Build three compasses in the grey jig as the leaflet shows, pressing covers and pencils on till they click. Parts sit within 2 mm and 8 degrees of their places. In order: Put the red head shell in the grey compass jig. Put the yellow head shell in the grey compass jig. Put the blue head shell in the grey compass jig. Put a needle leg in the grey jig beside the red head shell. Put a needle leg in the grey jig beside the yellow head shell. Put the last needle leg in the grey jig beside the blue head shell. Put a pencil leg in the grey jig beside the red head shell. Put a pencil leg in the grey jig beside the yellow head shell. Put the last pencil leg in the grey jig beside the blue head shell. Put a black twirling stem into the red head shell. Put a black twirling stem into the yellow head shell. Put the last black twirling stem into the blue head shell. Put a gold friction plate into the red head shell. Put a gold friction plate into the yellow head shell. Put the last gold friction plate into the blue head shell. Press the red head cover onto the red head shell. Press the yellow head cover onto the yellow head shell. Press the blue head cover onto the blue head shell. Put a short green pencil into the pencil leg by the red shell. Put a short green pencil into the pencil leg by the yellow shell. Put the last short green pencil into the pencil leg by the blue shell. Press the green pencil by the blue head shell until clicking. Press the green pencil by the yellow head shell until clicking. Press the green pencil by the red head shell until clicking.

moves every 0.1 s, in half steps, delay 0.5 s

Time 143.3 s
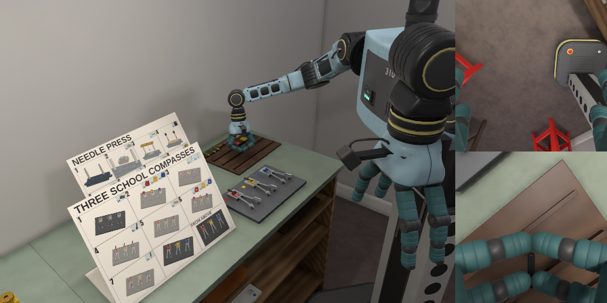C531 R505692570505597475402500481000t519494609i519507609m481508609r481492609e575618580 L554588345500600500482500598112t519566631i519434631m481434631r481566631e629546352

R517500473498552501500
R515500475500552500500
R515500475500552500500
R515498475499552498500
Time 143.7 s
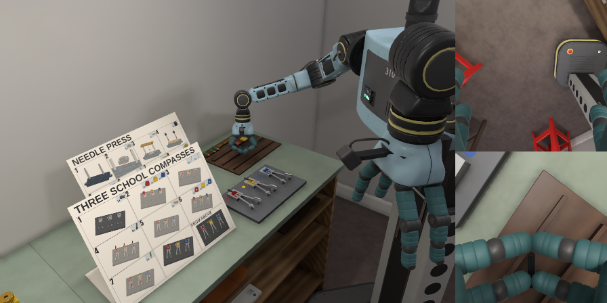C531 R506692565498597475400500510000t519494609i519507609m481508609r481492609e581618582 L554588345500600500482500598112t519566631i519434631m481434631r481566631e629546352

R515498475498552501500
R517498476498552501500
R518500478500552500500
R518500478500552500500
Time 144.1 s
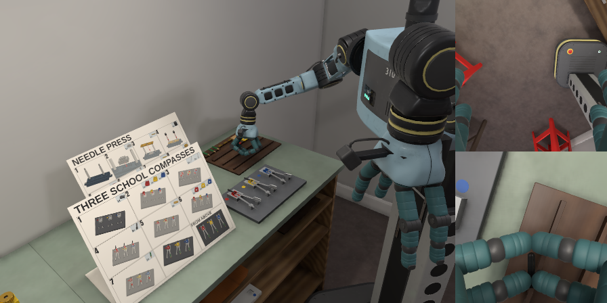C531 R508692561490597477407500538000t519494609i519507609m481508609r481492609e587618582 L554588345500600500482500598112t519566631i519434631m481434631r481566631e629546352

R518500478500552500500
R516502479500552500500
R518502480500552500500
R517502483500552500500
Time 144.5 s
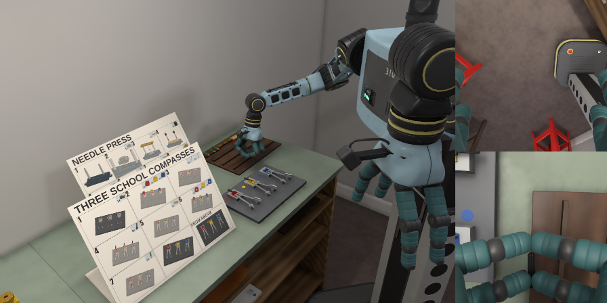C531 R510692557484597480422500563000t519494609i519507609m481508609r481492609e593620581 L554588345500600500482500598112t519566631i519434631m481434631r481566631e629546352

R516502485500552500500
R514502486498552501500
R515502487500552500500
R514502489500552500500
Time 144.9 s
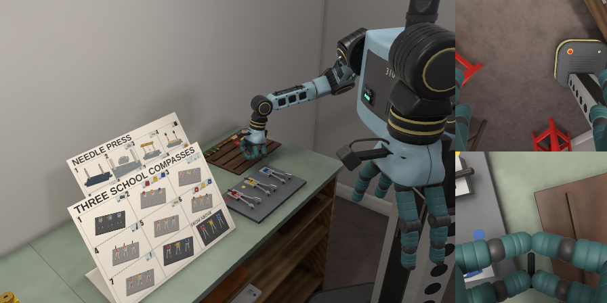C531 R513692554479597486443500582000t519494609i519507609m481508609r481492609e598624578 L554588345500600500482500598112t519566631i519434631m481434631r481566631e629546352

R515504490500552500500
R514504491500552500500
R513506494500552500500
R512504496501552502500e512522464
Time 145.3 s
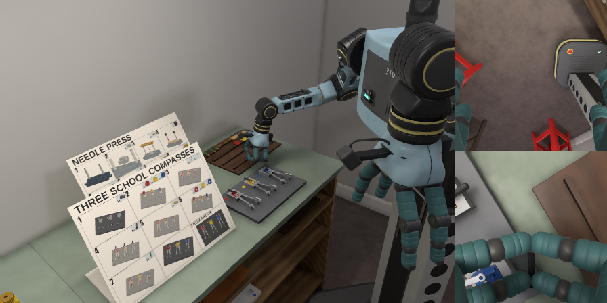C531 R515692551476597492469500595000t519494609i519507609m481508609r481492609e602628574 L554588345500600500482500598112t519566631i519434631m481434631r481566631e629546352

R513506497501552502500
R512504498500552500500
R511506501500552500500
R511504501500552500500
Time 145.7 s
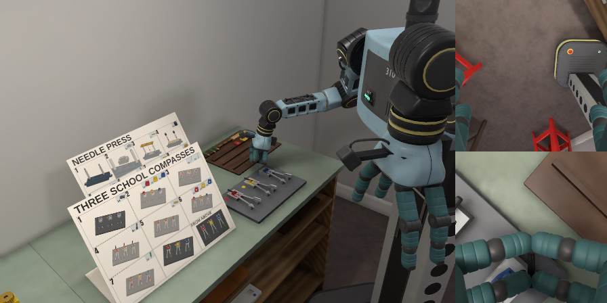C531 R517693550474597499498500600000t519494609i519507609m481508609r481492609e605632568 L554588345500600500482500598112t519566631i519434631m481434631r481566631e629546352

R510506502500552500500
R510504502500550500500
R507504502500542500500e497514471
R507504502502530499500
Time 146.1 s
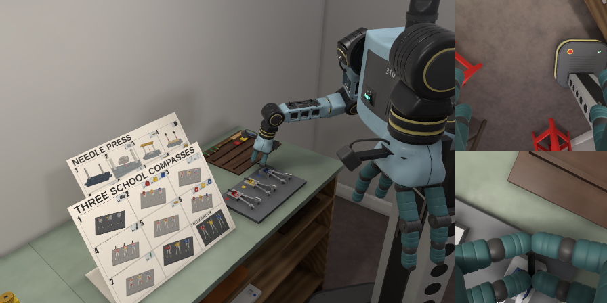C531 R519694549475597507527500596000t519494609i519507609m481508609r481492609e607636562 L554588345500600500482500598112t519566631i519434631m481434631r481566631e629546352

R504506502
R504508502
hold
R501504502
